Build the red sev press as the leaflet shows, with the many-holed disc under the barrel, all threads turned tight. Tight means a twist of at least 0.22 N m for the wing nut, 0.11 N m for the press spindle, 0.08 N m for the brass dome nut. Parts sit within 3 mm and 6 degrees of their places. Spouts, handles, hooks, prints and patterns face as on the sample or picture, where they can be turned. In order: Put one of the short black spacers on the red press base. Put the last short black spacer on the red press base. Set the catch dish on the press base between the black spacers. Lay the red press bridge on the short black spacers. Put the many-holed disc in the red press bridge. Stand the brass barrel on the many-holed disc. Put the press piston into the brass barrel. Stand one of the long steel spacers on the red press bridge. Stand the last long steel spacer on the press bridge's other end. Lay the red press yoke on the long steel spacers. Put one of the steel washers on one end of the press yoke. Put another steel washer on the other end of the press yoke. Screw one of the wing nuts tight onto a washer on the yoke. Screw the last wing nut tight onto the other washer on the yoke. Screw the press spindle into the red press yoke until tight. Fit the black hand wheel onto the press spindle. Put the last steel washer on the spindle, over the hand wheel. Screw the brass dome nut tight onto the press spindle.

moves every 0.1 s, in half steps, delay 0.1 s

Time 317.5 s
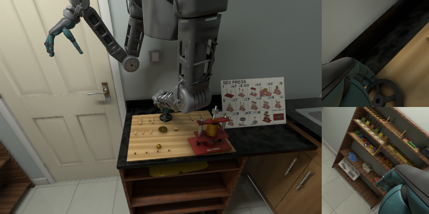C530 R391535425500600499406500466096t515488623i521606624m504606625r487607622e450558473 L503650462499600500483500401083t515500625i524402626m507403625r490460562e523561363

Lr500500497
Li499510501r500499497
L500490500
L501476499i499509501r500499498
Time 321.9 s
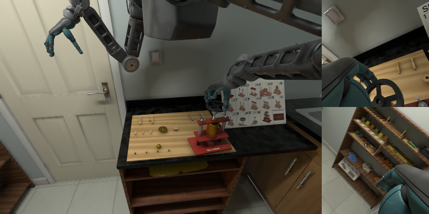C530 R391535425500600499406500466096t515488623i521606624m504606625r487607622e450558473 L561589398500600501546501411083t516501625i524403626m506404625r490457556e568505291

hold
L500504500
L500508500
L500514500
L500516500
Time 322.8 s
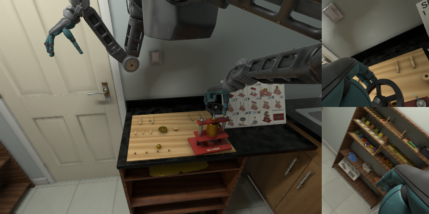C530 R391535425500600499406500466096t515488623i521606624m504606625r487607622e450558473 L561593398500600501546501411083t516501625i523403626m506404625r490457556e568507292

Lt500503500i500497500m500497500
Lt500504500i500498501m500495500
Lt500506500i500496500m500494500r500502504
Lt499504500m500496500r500501505
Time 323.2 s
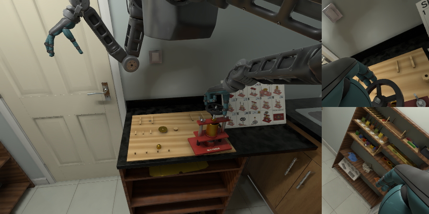C530 R391535425500600499406500466096t515488623i521606624m504606625r487607622e450558473 L561593398500600501546501411092t516506624i524399626m506399625r490457556e568507292

Lr500501505
Lt499500500r500501505
Lt500501500r500501505
Lr500501504
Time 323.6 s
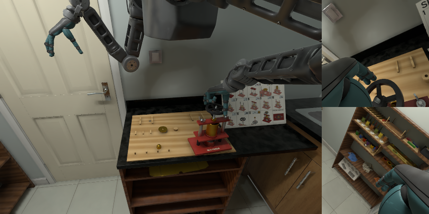C530 R391535425500600499406500466096t515488623i521606624m504606625r487607622e450558473 L561593398500600501546501411096t515509624i524397625m506397625r490459563e568507292

hold
hold
L500492500
L500482500
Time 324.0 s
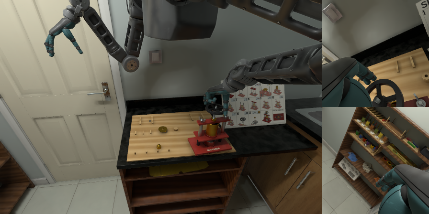C530 R391535425500600499406500466096t515488623i521606624m504606625r487607622e450558473 L561592398500600501546501411096t515510624i524397625m506397625r490460566e568507292

L500476500
L500478500
L500486500
hold
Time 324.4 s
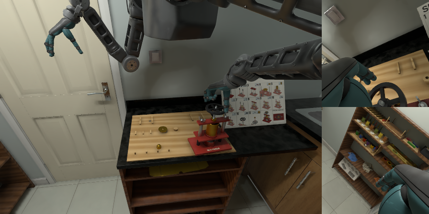C530 R391535425500600499406500466096t515488623i521606624m504606625r487607622e450558473 L561588398500600501546501411096t515510624i524397625m506397625r490460566e568505291

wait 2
Lm500501500
Li498499500m499517498
Lt500502500i495498499m498544485
Lt500502499i493497498m499554461
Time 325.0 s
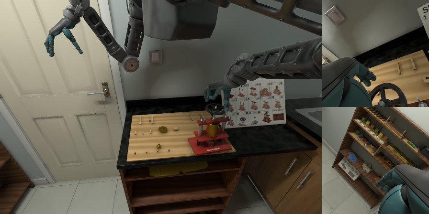C530 R391535425500600499406500466096t515488623i521606624m504606625r487607622e450558473 L561588398500600501546501411087t515510624i521397625m505419622r490460566e568505291

Lt500502499i494497498m501537455
Lm501514468
hold
Lt500501500m500501495
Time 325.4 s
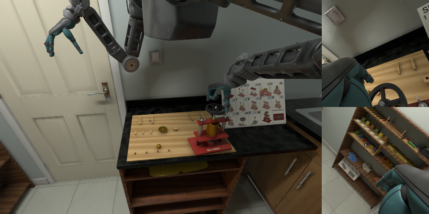C530 R391535425500600499406500466096t515488623i521606624m504606625r487607622e450558473 L561588398500600501546501411070t515512623i515399625m506456576r490460566e568505291

hold
hold
hold
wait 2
L487498509500502500500t500488501i500511500
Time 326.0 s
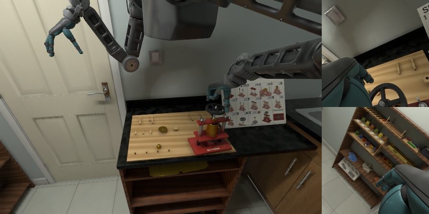C530 R391535425500600499406500466096t515488623i521606624m504606625r487607622e450558473 L561588398500600501546501411070t515512623i515399625m506457574r490460566e568505291

L471496521500504500500
L446496538500506500500t500487500i500510498
L427498550500510500500t500490495i500510487
L412508558500512500500t500488488i501512483
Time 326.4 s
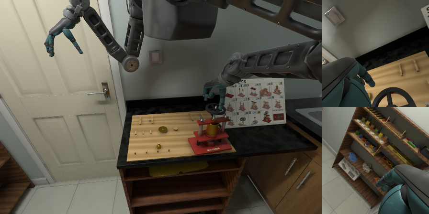C530 R391535425500600499406500466096t515488623i521606624m504606625r487607622e450558473 L553588403500600501543501410049t515498624i515411624m506457574r490460566e570511296

L412522558500512500500t501488484i501510486
L418540555500510500500t501490488i501509494
L424554553500510500500t501488493i501509498e463596558
L425560551500510500500i500505500e450592555
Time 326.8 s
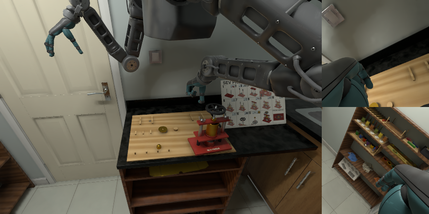C530 R391535425500600500406500466096t515488623i521606624m504606625r487607622e450558473 L536593415500600501536501407026t517483608i517427608m506457574r490460566e567530307

L424562550500510500500t500496499i500504500e445586555
L425564551500510497500i500502500e442578558
L424564550500510497500
L424562550500510500500
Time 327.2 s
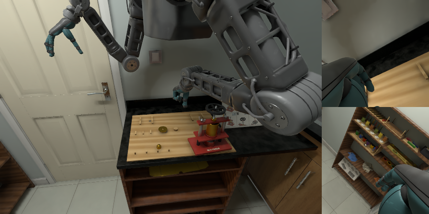C530 R391535425500600500406500466096t515488623i521606624m504606625r487607622e450558473 L520607425500600500529500404017t517477606i517432608m506457574r490460566e555546319

L425564548500510500500t500498499i500503499m500500499r500500499
L425564551501510499500t500497500i500501500m501500500r500501500
L424562550501510499500t500497499i500503499r500500499
L424562550500510500500t501499500i500499500m500500501r500500501
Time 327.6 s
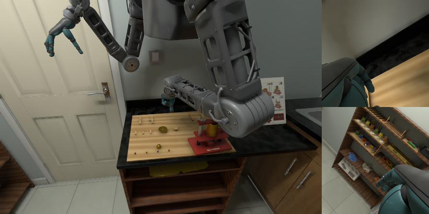C530 R391535425500600500406500466096t515488623i521606624m504606625r487607622e450558474 L505620435500600500522500402015t517475606i517433607m506457574r490460566e540556331

L427562550500510500500
L425562551500510500500
L424564550500510500500
L425562548501508501500
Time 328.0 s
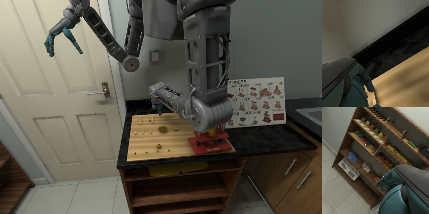C530 R391535425500600500406500466096t515488623i521606624m504606625r487607622e450558474 L489633445500600499515499401014t518474606i517432607m506457574r490460566e523561344

L432558545501508501500
L452546533500506500500
L469532520500504500500
L488518508
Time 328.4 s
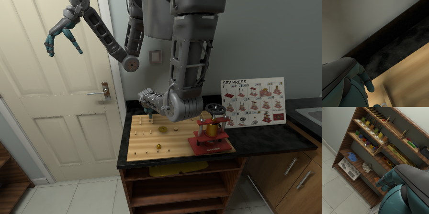C530 R391535425500600500406500466096t515488623i521606624m504606625r487607622e450558474 L476643453500600499510499401014t518474606i517432607m506457574r490460567e511562354

hold
hold
hold
hold
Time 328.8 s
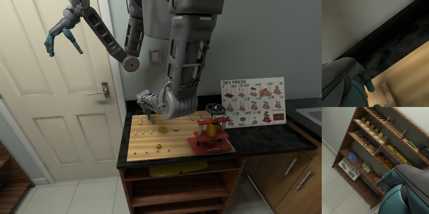C530 R391535425500600499406500466096t515488623i521606624m504606625r487607622e450558473 L476645454499600499510499400014t518474606i517432607m506457574r490460567e510561355

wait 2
L500506500
L501514501
L501524501
L501534501
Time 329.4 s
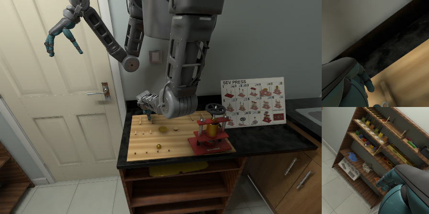C530 R391535425500600499406500466096t515488623i521606624m504606625r487607622e450558473 L476648454499600499510499400014t518474606i517432607m506457574r490460567e510561356

L500538500
L500534500501500499500
L500524500
L500514500
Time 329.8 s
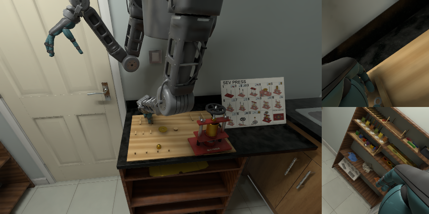C530 R391535425500600500406500466096t515488623i521606624m504606625r487607622e450558473 L476654454500600500510500400014t518474606i517432607m506457574r490460567e507561359

hold
hold
Lt500496501i500504501
hold
Lt500496500i501505500
